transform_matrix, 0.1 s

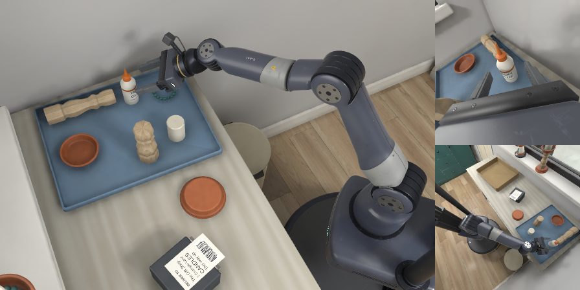R 797 -41 93, 83 29 -47, 33 -94 -1, 72. Base. Camera 336 654 1080, 17 -49 -85, -94 -35 2
matrix: 0.447 0.329 0.832 0.797 0.146 -0.944 0.295 -0.041 0.882 -0.011 -0.470 0.093; gripper: 0.072
base: 0.000 0.000 0.000

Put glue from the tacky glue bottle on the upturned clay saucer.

matrix: 0.447 0.328 0.832 0.823 0.145 -0.944 0.295 -0.026 0.883 -0.011 -0.470 0.072; gripper: 0.060
